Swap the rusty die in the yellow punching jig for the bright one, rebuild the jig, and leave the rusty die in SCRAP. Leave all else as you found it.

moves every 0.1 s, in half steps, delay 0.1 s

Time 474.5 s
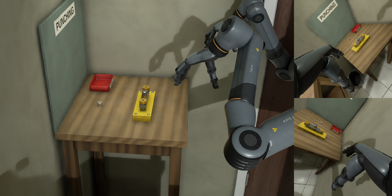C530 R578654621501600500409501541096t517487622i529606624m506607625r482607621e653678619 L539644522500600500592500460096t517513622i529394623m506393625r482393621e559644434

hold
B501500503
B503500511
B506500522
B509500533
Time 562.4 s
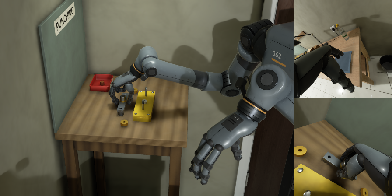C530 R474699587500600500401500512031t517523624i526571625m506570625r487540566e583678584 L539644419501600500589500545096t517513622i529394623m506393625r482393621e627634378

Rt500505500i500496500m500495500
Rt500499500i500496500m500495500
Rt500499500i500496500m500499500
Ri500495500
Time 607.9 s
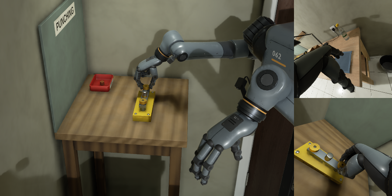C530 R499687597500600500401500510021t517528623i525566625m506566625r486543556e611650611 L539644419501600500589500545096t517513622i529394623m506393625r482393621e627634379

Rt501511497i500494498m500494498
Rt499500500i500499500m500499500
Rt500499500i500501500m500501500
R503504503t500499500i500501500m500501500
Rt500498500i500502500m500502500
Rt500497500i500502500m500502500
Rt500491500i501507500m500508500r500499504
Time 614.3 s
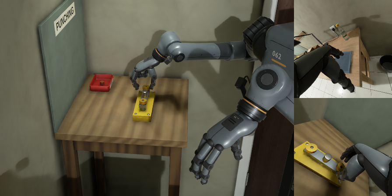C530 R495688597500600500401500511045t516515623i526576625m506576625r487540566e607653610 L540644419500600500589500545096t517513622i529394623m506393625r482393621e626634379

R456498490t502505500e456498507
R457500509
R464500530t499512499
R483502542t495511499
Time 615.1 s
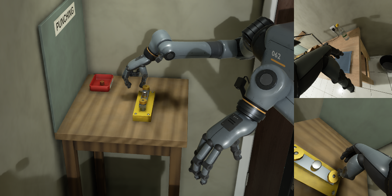C530 R491688603500600500401500511034t515525622i526576625m506576625r487540566e605651611 L539644419501600500589500545096t517513622i529394623m506393625r482393621e626634379

R530498470t500494501 L501500497
R510500462t502495501
R487502464t504496501
R468500471 L500502500
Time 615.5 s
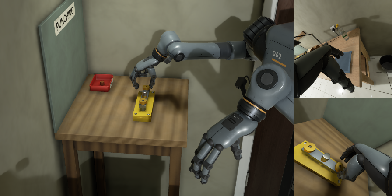C530 R496688598500600500401500511043t514516624i526576625m506576625r487540566e607653610 L539644419500600500589500545096t517513622i529394623m506393625r482393621e626634379

R455500488t503502500 L499502498
R454500508t503507500
R464500530t500511499
R484500544t497512499
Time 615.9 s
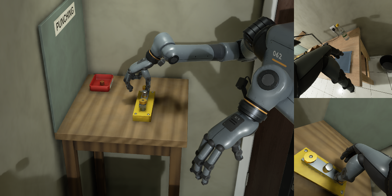C530 R489688595500600499401500511051t521509624i526576625m506576625r487540566e600653611 L540644418500600500589500545096t517513622i529394623m506393625r482393621e627634378

R509502550t494509499
R533504539t492503499 L500496506
R547504517t493497500
R547502494t495492501
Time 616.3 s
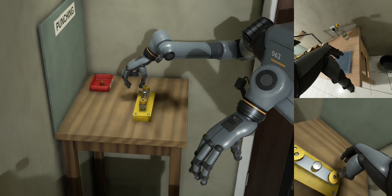C530 R489688602500600500401500511032t519528622i526576625m506576625r487540566e602652611 L539644419501600500589500545096t517513622i529394623m506393625r482393621e627634378

R534500471t498490502e530496496
R522500467t500492501 L501502497
R517500481t501495501
R513500493t503499500 L502500499
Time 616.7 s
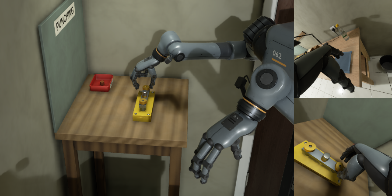C530 R497688598500600500401500511043t514517623i526576625m506576625r487540566e610652610 L539644419501600500589500545096t517513622i529394623m506393625r482393621e626634379

hold
L500500500
hold
R500500500
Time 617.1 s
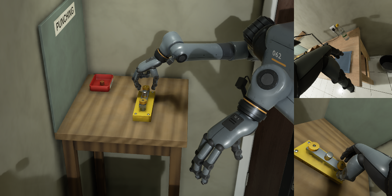C530 R498688598500600500401500511043t516517623i526576625m506576625r487540566e611652610 L540644419500600500589500545096t517513622i529394623m506393625r482393621e627634379

hold
hold
R492500503
R484500502
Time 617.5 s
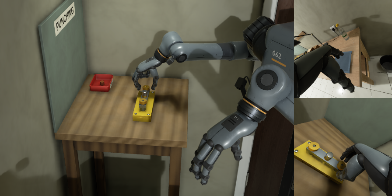C530 R498688598500600500401500511043t516517623i526576625m506576625r487540566e610652610 L540644419500600500589500545096t517513622i529394623m506393625r482393621e627634379

R477500489
R472500476
R462500482t501503500 L500500500
R455500499t501506500
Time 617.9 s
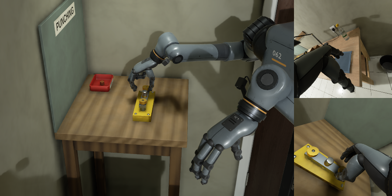C530 R492688595500600500401500511050t517510624i526576625m506576625r487540566e603653610 L540644419500600500589500545096t517513622i529394623m506393625r482393621e627634379

R459500521t500510500
R470500540t497513499
R492502554t493512499
R518502557t491506499 L500498506
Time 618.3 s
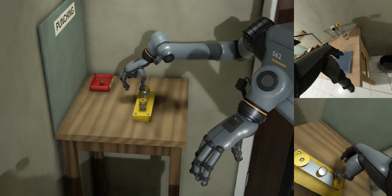C530 R486688600500600500401500511037t519522623i526576625m506576625r487540566e599652611 L539644418501600500589499545096t517513622i529394623m506393625r482393621e627634378

R546500535t495500500
R558498503t500496500 L502498499
R548498468t502495501 L502500495
R531498451
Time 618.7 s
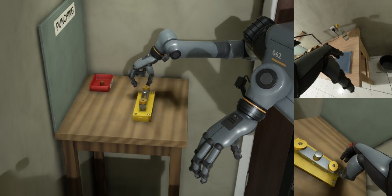C530 R496688604500600500401500511039t516521623i526576625m506576625r487540566e607652611 L539644419500600500589500545096t517513622i529394623m506393625r482393621e626634379

R515500465
Rt500499500
hold
hold
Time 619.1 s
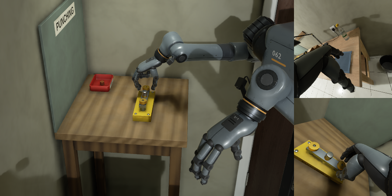C530 R498688598500600500401500511042t517518624i526576625m506576625r487540566e611653609 L539644419501600500589500545096t517513622i529394623m506393625r482393621e627634379

hold
R502498499500484500500t500503500i500497500m500497500
R504498501500462500500t500506499m500497499
R506498504500434500500t502524494i499489498m500489497r500500498
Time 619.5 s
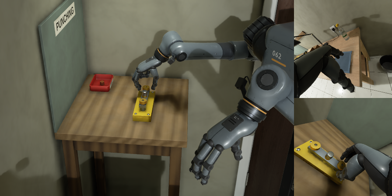C530 R499688598500600500400500497037t517520624i526574625m506574624r487540566e611650611 L540644419501600500589500545096t517513622i529394623m506393625r482393621e627634378

R503498508502410499500t500502500i500499500m500499500r500500501
R500498506500398500500t501515496i499491498m500492498r500500499e453458529
R498500505500394500500t499490502i500500501m500503501r500500501
R499500503500392500500t499491502
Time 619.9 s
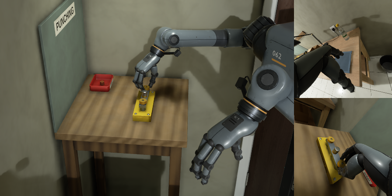C530 R499688598500600501428501431023t518530622i526571624m506569623r487540566e603641617 L540644419500600500589500545096t517513622i529394623m506393625r482393621e627634378

R499498503499390498500t499489502m500504502
R499498503499390498500t500496501m500501501
R498500501500390500500t500499500i500498499
R498502501502390499500t500501500
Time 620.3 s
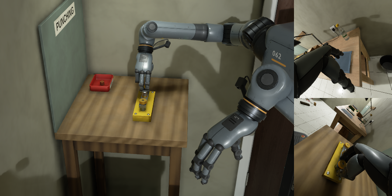C530 R499688599499600500502500400035t517521624i526572625m506573625r487540566e582638617 L540644419500600500589500545096t517513622i529394623m506393625r482393621e627634379

R499502503502398499500e409462488
R499502503501436497500
Rm500499500
hold
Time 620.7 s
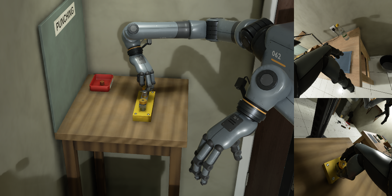C530 R498688598500600500549500413034t517522624i526571624m506572625r487540566e569633615 L539644418501600500589500545096t517513622i529394623m506393625r482393621e627634378

hold
R501500502500502500500t500504499i500498500
R501500502500506500500t500506499i500496500
R501502502501514502500t500505500
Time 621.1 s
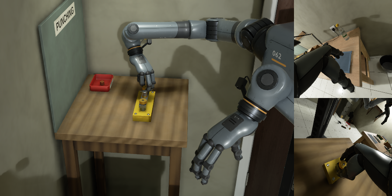C530 R498688599500600500548499412030t517525623i526570625m506573625r487540566e570633616 L539644419501600500589500545096t517513622i529394623m506393625r482393621e627634378

R501502502501528502500t500503500i500501500
R501502502500560500500t501503499i500498499m500496498
R500502500500590500500t502520493i499489497m500487495r500500498e576514516
R500502500500604500500t505537482i498478493m500479491r500500497
